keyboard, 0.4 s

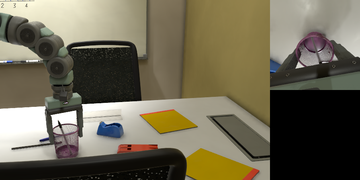R -238 467 934, 0 100 0, -88 0 -48, 89. Base. Camera 535, 0 31 95, 100 0 0

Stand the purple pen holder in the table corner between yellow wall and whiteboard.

> a1 r25 x5
